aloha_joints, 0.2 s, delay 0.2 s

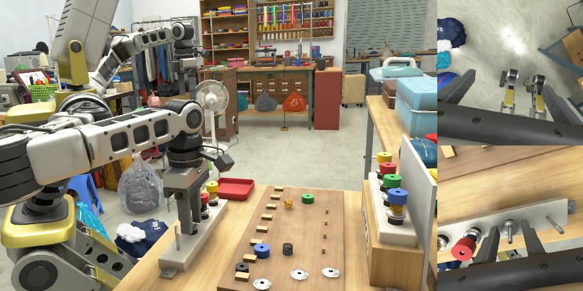R joints 84 117 -77 139 -82 93 -116, 206 -402 45, 0 0 -100, -65 -76 0, 37. L joints 135 44 -110 100 123 -97 52, 404 199 212, 0 0 -100, 0 -100 0, 110. Torso joints 284. Base. Camera 32 -1014 377, 35 89 -27, 92 -38 -6
[2.356, 0.761, -1.925, 1.738, 2.148, -1.694, 0.913, 1.00, 1.469, 2.037, -1.336, 2.433, -1.433, 1.630, -2.023, 0.33, 0.284, 0.000, 0.000, 0.000]

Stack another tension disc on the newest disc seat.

[2.356, 0.760, -1.925, 1.738, 2.148, -1.694, 0.913, 1.00, 1.498, 1.995, -1.183, 2.352, -1.321, 1.775, -2.039, 0.33, 0.284, 0.000, 0.000, 0.000]
